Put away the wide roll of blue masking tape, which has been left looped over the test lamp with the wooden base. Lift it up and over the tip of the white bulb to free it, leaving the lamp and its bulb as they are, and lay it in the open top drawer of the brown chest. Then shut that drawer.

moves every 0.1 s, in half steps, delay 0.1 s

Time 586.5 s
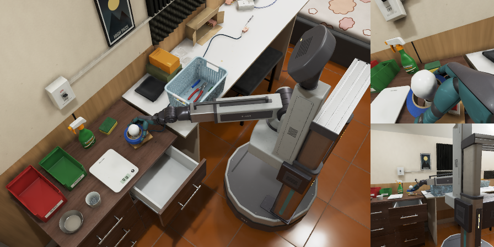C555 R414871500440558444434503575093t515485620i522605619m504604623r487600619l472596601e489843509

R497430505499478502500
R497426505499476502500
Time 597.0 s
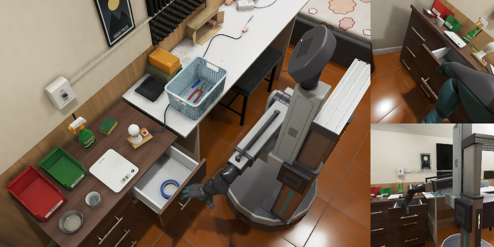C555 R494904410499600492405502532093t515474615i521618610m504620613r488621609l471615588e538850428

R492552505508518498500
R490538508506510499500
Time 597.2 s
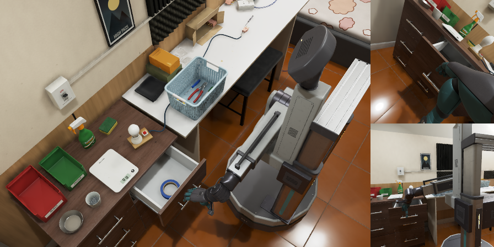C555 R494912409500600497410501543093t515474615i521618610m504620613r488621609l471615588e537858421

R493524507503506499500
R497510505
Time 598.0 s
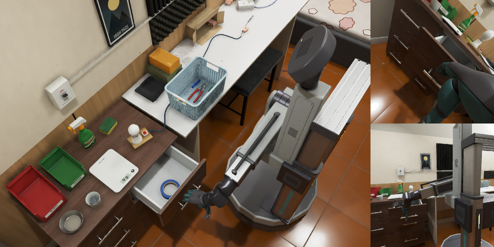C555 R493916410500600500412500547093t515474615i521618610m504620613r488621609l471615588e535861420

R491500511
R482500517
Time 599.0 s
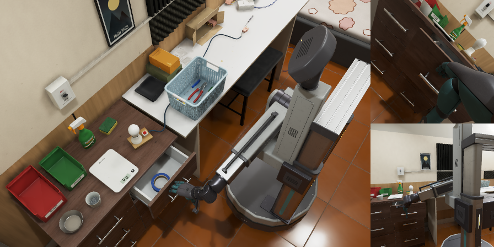C555 R471921427482597514414477545093t515475615i521618610m504618614r489616612l471616587e524871427

R437516552515500521500m500504498r497511494
R437514552516500520500m500505498r497511493
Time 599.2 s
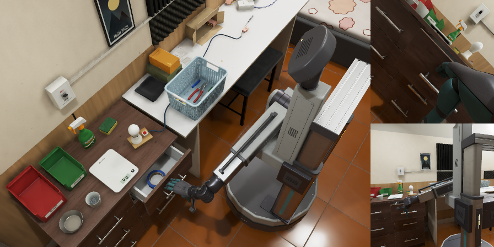C555 R465923432475595520416468544093t515475615i521618610m504619614r489616612l471616587e521876430

R437512552516500520500m500505498r497512493
R442512548512500518500
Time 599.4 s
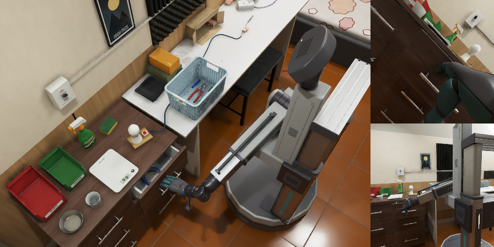C555 R458924438468591526418460541093t515475615i521618610m504620614r488618611l471616587e517881432

R446508543510500514500r497511493
R454504537508500510500
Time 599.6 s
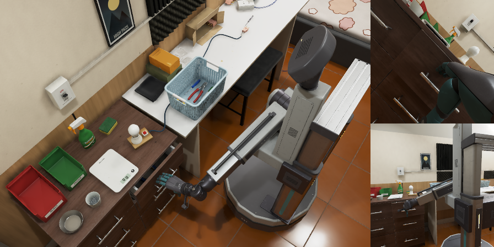C555 R452926442464589529421454540093t515475615i521618610m504621613r487619610l471616587e513884434

R462502533505500508500r498510493
R464500529
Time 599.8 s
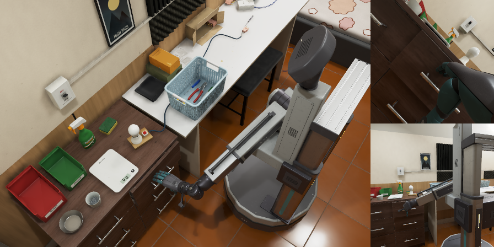C555 R448926445461587531422451539093t515474615i521618610m504622613r487621609l471616587e510886436

R468498527
R472496525m499500500r499508495
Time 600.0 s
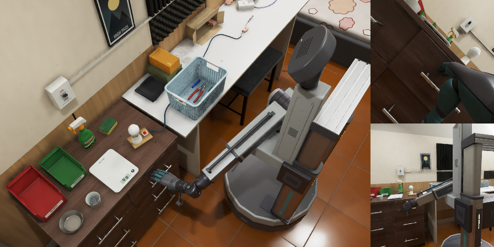C555 R445926447461587531422451539093t515474615i521618610m504623612r486624608l471616587e509887437

R478498519m500498501r500500501
R478502519m500497501r500501500
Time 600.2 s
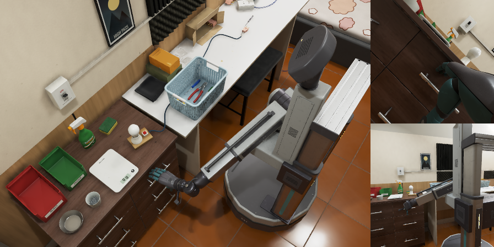C555 R444925449459585532423449539093t515474615i521618610m504621613r487621609l471616587e507887439

R479506517
Rr500506497
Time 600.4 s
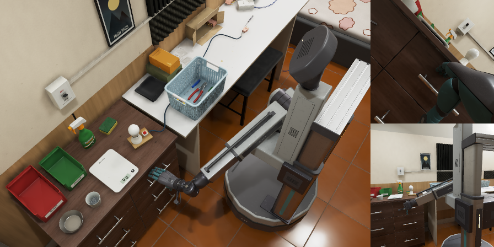C555 R443924449458584533424447538093t515474615i521618610m504618614r487618611l471616587e506887438

R485512516r500508496
Rr500509495
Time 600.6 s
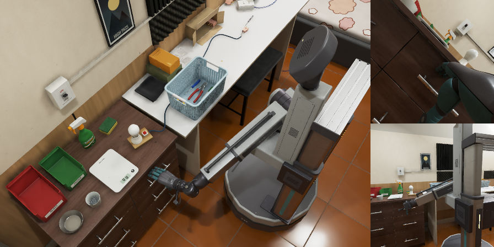C555 R443924449457584535425446538093t515475615i521618610m505617614r488616612l471616587e506888438

R485512516m499504499r500510495
R487510513t500498499i500501499m499506498r499513493
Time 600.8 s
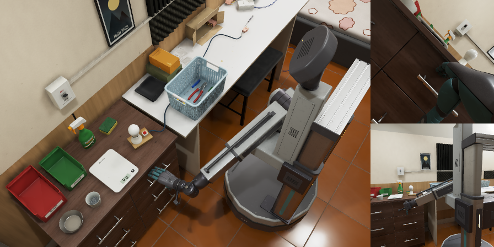C555 R442924450457583535425445538093t515475615i521618610m505616614r488616612l471616587e506888438

R492508509m499508497r499514492
R499504504t500498499i500502499m499509496r499515491l500501499
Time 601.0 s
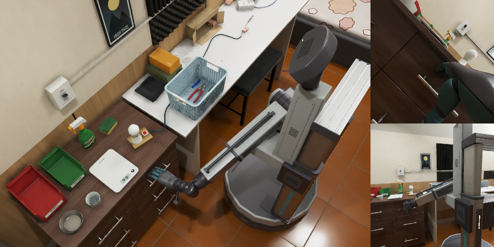C555 R443924449457583535425446538093t515474614i521619609m505618614r488617612l471616587e506888438

R510496495t500497495i500504497m499511493r499518488l499503497
R525486483t500499498i500501499m498509495r499515489l500501499
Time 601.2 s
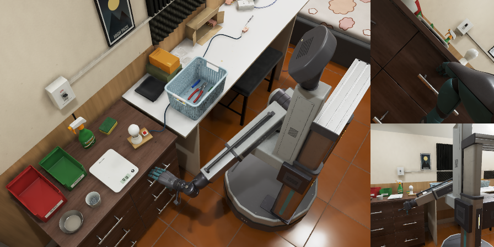C555 R444925449459585533424448539093t513473614i521621608m504623611r488623609l471617586e507887438

R540474471t502496495i500504497m499508495r499516487l499503496
R551472462t505496496i500500499m500498501r500499500l500501499
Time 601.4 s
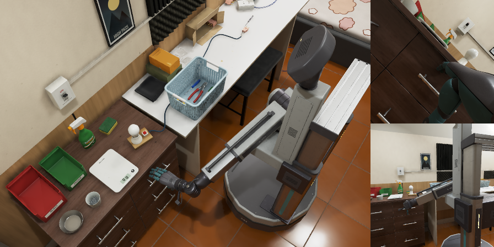C555 R448922446460586532423450539093t512474614i521622607m503628608r487634600l470618585e510883436

R548474462t503494494i500504497m501499500r501496502l499503496
R540478469t501500499i500500499m501496502r501490507l500500499
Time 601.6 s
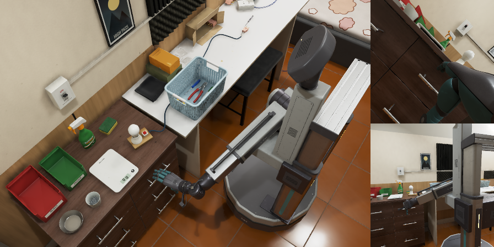C555 R452920442460586531422450539093t514470610i521623606m503628608r487634600l470619584e513882435

R526486481t500497497i500504497m500501498r500497502l499503497
R514492490t500494496i500506495m500505495r500502497l498504494
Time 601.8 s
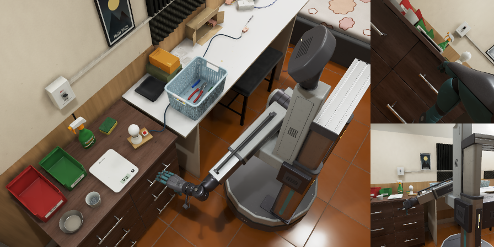C555 R457918439460587531422451539093t515469609i521624605m504626609r488628604l470620582e518879431

R507494497i500506494m500506494r500505495
Ri500504496
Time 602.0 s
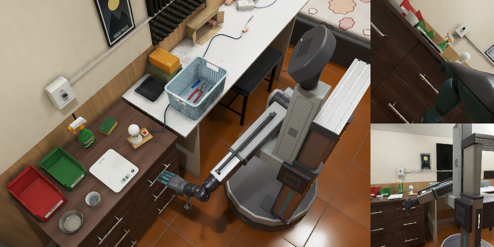C555 R458917438461587531422451539093t515464606i521629601m504631605r487631601l468623578e519879431

hold
hold
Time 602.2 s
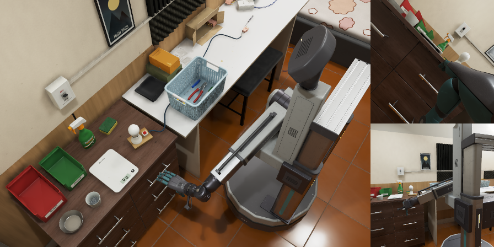C555 R458917438461587531422451539093t515463605i521630599m504632603r488632599l468624577e519878431

hold
hold
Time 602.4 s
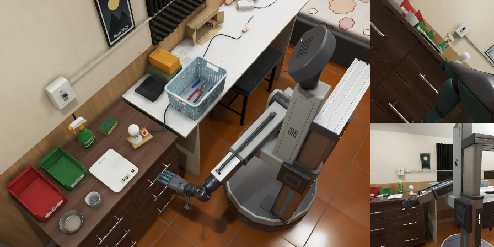C555 R458917438461587531422451539093t515463605i521630599m504632603r488633599l468624577e519878431

hold
hold
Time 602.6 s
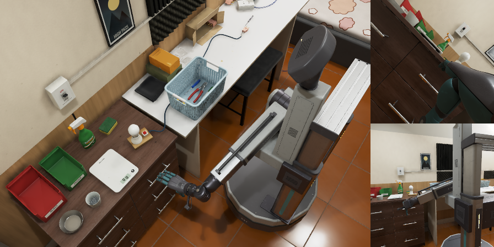C555 R458917438461587531422451539093t515463605i521630599m504632603r488633599l468624577e519878431

R499500502
hold
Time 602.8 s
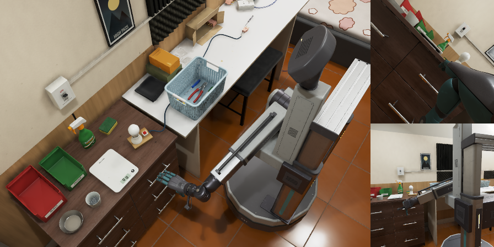C555 R458917438461587531422451539093t515463605i521630599m504632603r488633599l468624577e519879431

done
